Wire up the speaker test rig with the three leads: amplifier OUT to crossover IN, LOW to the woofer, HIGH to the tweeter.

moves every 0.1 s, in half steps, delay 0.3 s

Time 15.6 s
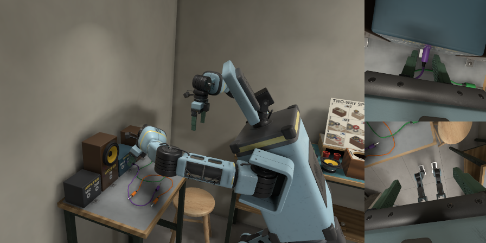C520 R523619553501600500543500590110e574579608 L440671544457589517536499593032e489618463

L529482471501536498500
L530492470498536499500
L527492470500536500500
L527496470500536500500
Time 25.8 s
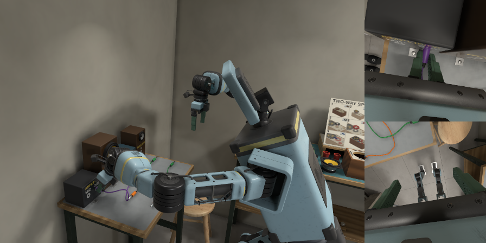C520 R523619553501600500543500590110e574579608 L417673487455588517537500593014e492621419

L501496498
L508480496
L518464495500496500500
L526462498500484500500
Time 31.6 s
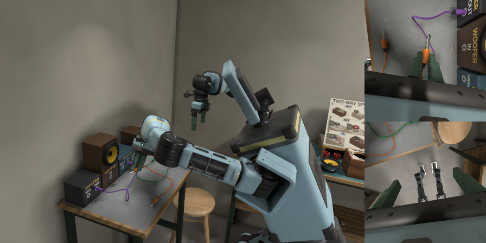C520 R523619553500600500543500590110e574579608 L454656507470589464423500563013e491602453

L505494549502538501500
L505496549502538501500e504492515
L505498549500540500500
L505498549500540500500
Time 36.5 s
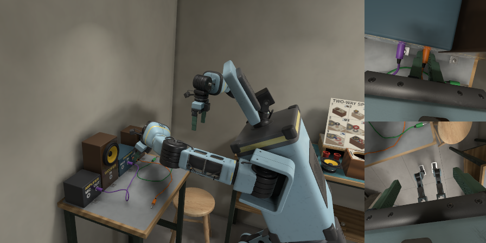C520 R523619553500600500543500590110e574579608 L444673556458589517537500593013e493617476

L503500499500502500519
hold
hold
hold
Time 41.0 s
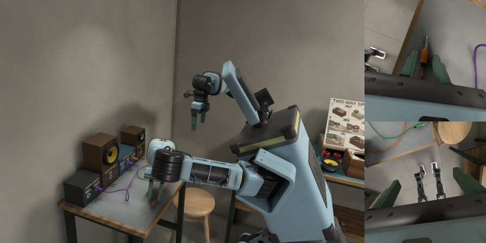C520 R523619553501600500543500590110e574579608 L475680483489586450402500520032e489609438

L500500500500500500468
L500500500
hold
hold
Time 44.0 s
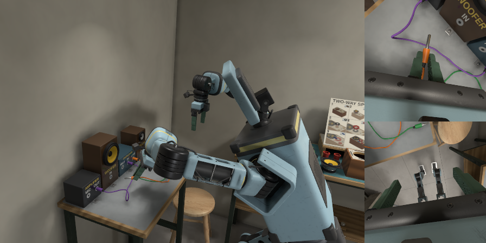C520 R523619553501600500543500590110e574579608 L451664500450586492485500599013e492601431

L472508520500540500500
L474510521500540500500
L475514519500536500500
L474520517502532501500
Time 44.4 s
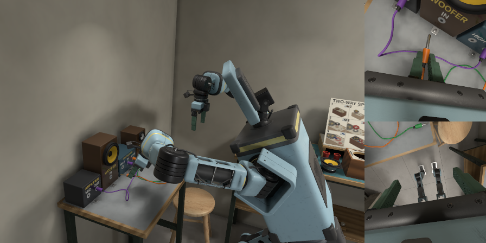C520 R523619553500600500543500590110e574579608 L445665504450586507514500599013e492603428

L478526514502524501500
L484530509500512500500
L492520504
L499508502
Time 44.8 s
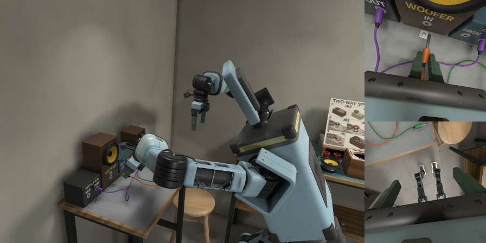C520 R523619553501600500543500590110e574579608 L440668508453586518535499594013e491606427

hold
hold
L484504494
L471508490
L470506492
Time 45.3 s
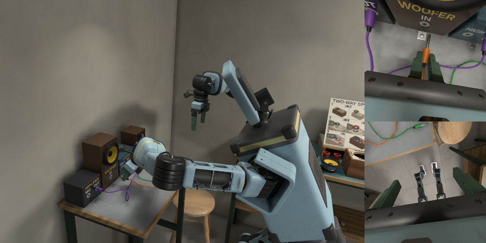C520 R523619553501600500543500590110e574579608 L439671509453586519538499593013e491609428

L477502499e498498511
L482500505499500502500
L486500507
L489500505
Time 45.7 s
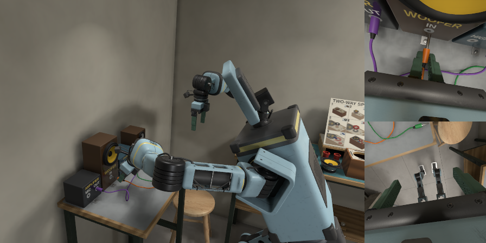C520 R523619552501600500543500590110e574579608 L433673507454586520538499593013e490610429

hold
hold
hold
L491500503
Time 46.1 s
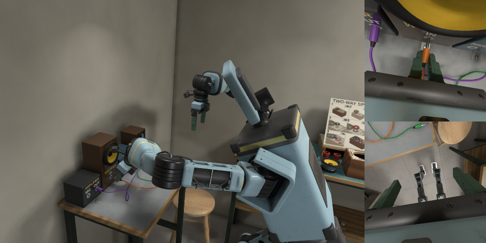C520 R523619553501600500543500590110e574579608 L431673508453586519538500593013e490610431

L480500508
L476498510
L472498513
L469498513
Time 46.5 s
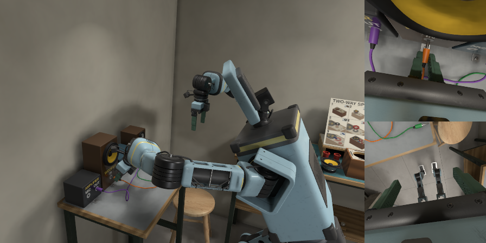C520 R523619552500600500543500590110e574579608 L430673509453586519538500593013e490610431

L467500514
L476500510
hold
hold
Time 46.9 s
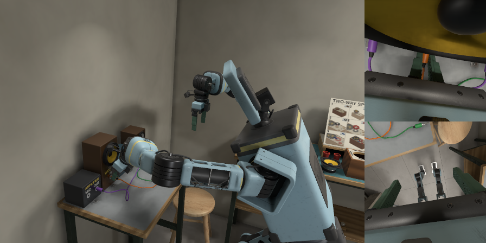C520 R523619552500600500543500590110e574579608 L426673510455587518537500593013e489611436

hold
L491500503
L500500500
L503500499
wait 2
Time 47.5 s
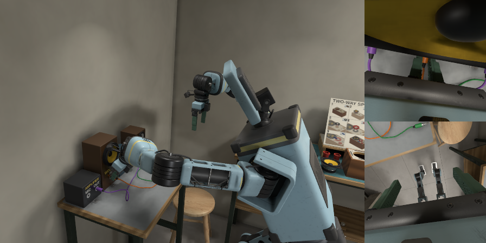C520 R523619552500600500543500590110e574579608 L426673510454587518537500593013e489611435

L502500501502502501519
hold
hold
hold
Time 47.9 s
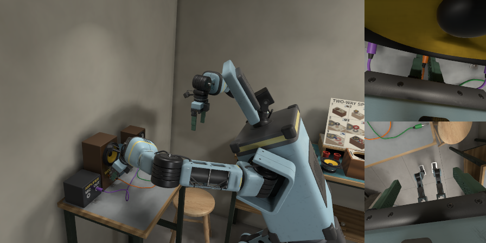C520 R523619553501600500543500590110e574579608 L426673510453586519537500593013e489611435

L501496498
L509480497e502484497
L520464499498504499522e506474492
L535462512498516499500
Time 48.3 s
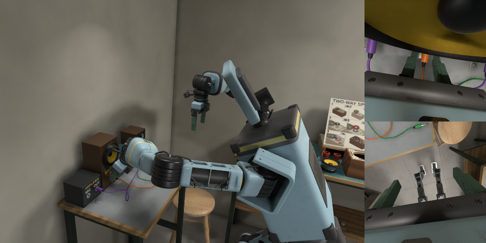C520 R523619553501600500543500590110e574579608 L426673510453586520538500593032e489611434

L548466530500528500500
L551476542500534500500
L551482546498538499500
L549490545498538499500e500494507
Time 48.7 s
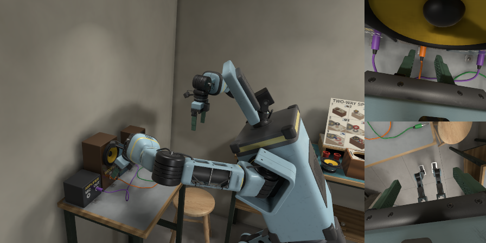C520 R523619553501600500543500590110e574579608 L432666512455586523545500589054e490607431

L548494547500538500500e500496507
L545496547500536500500e497502515
L544498546498536499500e497502519
L543500548498538499500
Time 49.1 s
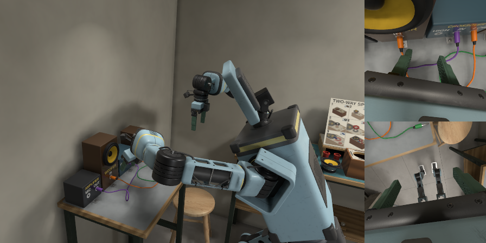C520 R523619553501600500543500590110e574579608 L442662521463587534568500574054e490606433

L541500550501538498500
L537504549501536498500
L533504551500536500500
L532506553499538502500
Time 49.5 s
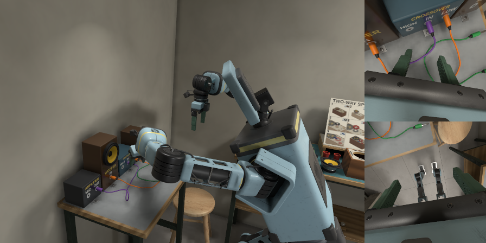C520 R523619553500600500543500590110e574579608 L451662530473587541584501555054e490606436

L532506553500538500500e497508544
L529508553498536499500e498512547
L526508554499536502500e499516552
L524512554499536502500
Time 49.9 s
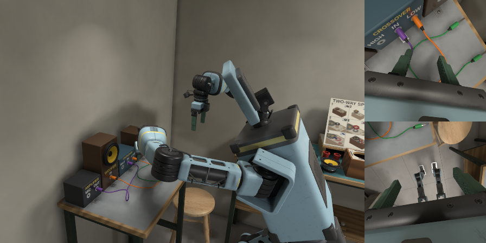C520 R523619553501600500543500590110e574579608 L459663543487587547596500526054e488610445

L521512555500538500500
L520518557500538500500
L519522558499536502500
L519524558499536502500
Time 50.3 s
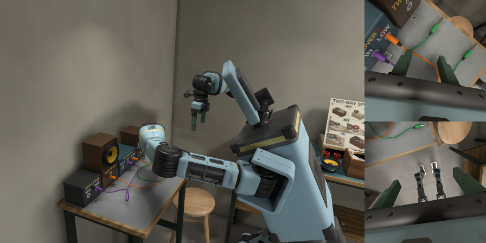C520 R523619553501600500543500590110e574579608 L465665554500588548600500499054e489615457

L516524554499534502500
L513522542499528502500
L509516530500518500500
L503508514500510500500
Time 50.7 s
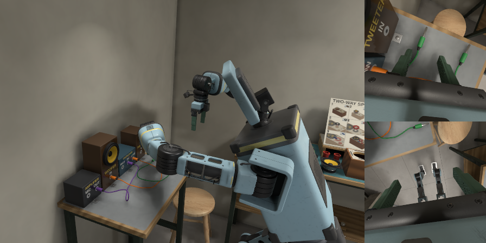C520 R523619553501600500543500590110e574579608 L468669565512588546597500475054e491620469

hold
hold
hold
L497518498502498501500e496502495
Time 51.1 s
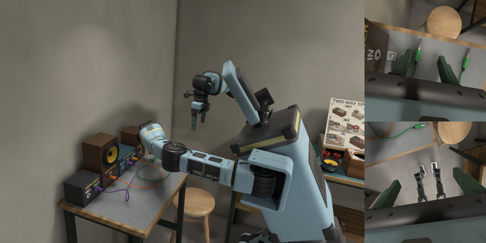C520 R523619553501600500543500590110e574579608 L470673572519588543592500460054e495623480

L492536497
L492542497500498500500
L497534501
L500524500
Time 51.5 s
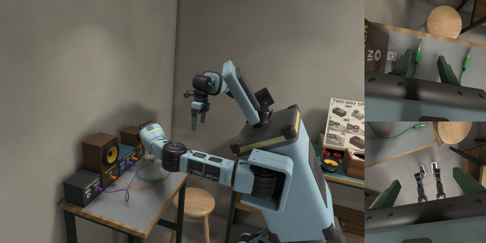C520 R523619553501600500543500590110e574579608 L470675572518588544592500461054e494625480

L500516500
hold
hold
L500500500499500502460
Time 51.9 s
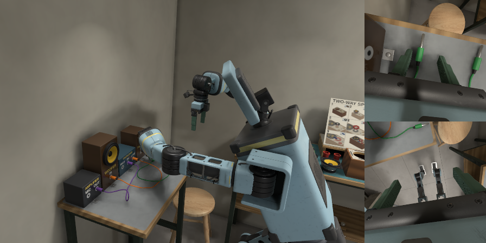C520 R523619553501600500543500590110e574579608 L469682572518588544592500461054e495628480

L500500500499500502460
L500500500500500500460
L500500500500500500467
hold
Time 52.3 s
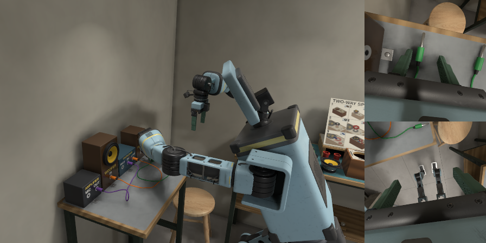C520 R523619553501600500543500590110e574579608 L469682572518588543592500461040e495628480

hold
hold
hold
L500478500500498500500
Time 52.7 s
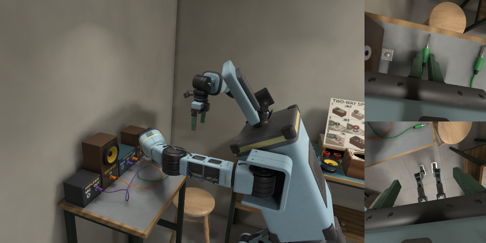C520 R523619553501600500543500590110e574579608 L469682572518588543592501461013e495628480

L501456498500496500500
L504446498500484500500
L509450497501470498500e487460469
L509460497501464498500e489458466
L509470497501462498500e493460471
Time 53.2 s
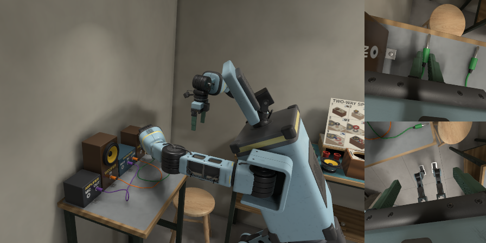C520 R523619553501600500543500590110e574579608 L469675572515588544594501466013e494624478

L508480496501462498500
L507482497501462498500
L507488497498462499500
L504488498498462499500
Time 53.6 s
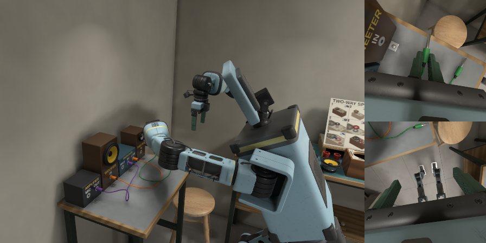C520 R523619553500600500543500590110e574579608 L471668571504588547600501490013e492617473

L503488499500462500500
L503492499501462498500
L500494500501462498500e509468511
L497494501500462500500
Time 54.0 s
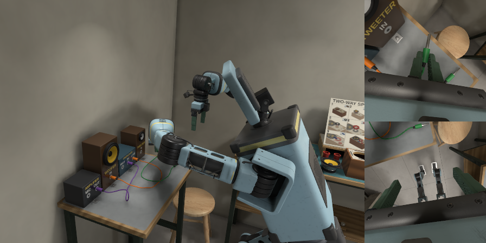C520 R523619553501600500543500590110e574579608 L472665570489588546598501522013e492609470

L496494502500462500500
L494498501498460499500
L492498502500460500500
L491498503500462500500
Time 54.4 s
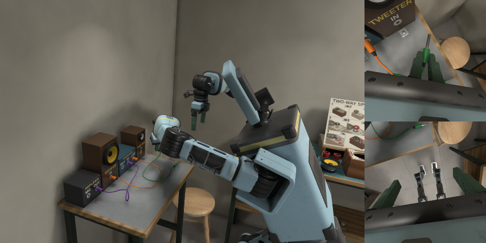C520 R523619553501600500543500590110e574579608 L472664571476588542587500549013e494603473

L489502505500462500500
L487504506500462500500
L488508507500462500500e520494535
L487510506500462500500
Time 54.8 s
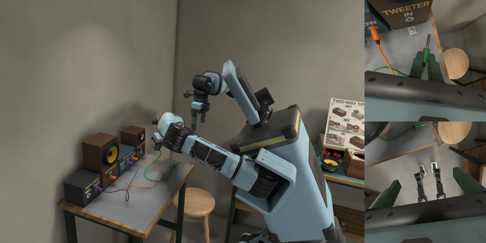C520 R523619553501600500543500590110e574579608 L470664571465588533570501572013e497601479

L487516506500462500500
L485524504500466500500
L484530506500478500500
L487530506500490500500
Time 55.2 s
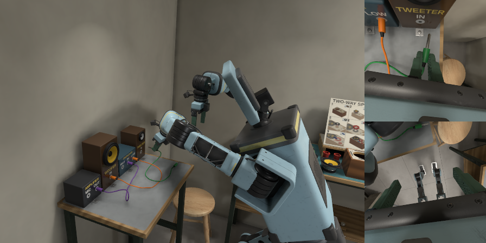C520 R523619553501600500543500590110e574579608 L467665572458588523550501587013e500601485

L493522503
hold
hold
hold
